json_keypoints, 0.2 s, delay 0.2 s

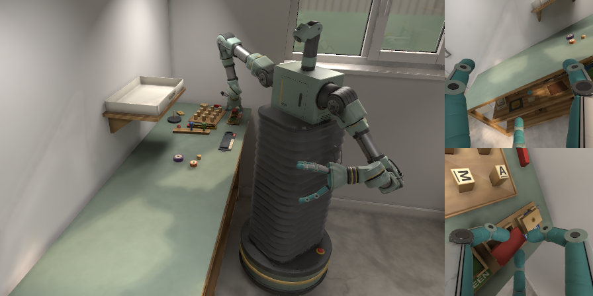R -61 -632 60, -42 -51 -75, -91 25 33, 32, tips 0 -24 132, 19 11 131, -22 14 132. L 408 357 240, 68 -71 -18, -71 -70 4, 142, tips 0 82 147, 71 -41 147, -71 -41 147. Base. Camera 1197 965 875, -52 -71 -48, -81 58 2
{"right": {"points": [-10.6, -570.0, 150.0, -37.1, -638.1, 51.3, -84.2, -625.0, 68.6], "thumb": [0.0, -24.1, 132.4], "index": [19.2, 10.7, 130.7], "middle": [-21.6, 13.7, 132.3]}, "left": {"points": [326.2, 442.4, 261.3, 350.5, 300.8, 243.6, 466.1, 414.2, 236.8], "thumb": [0.0, 82.0, 146.6], "index": [71.1, -41.0, 146.5], "middle": [-71.1, -41.0, 146.5]}, "base": [0.0, 0.0, 0.000]}

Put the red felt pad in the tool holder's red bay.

{"right": {"points": [-10.2, -575.9, 142.1, -46.7, -639.5, 44.1, -88.3, -622.2, 60.1], "thumb": [0.0, -21.8, 131.1], "index": [19.3, 10.7, 130.7], "middle": [-18.8, 10.4, 130.3]}, "left": {"points": [326.3, 442.3, 261.2, 350.6, 300.7, 243.6, 466.2, 414.1, 236.7]}, "base": [0.1, 0.0, 0.000]}
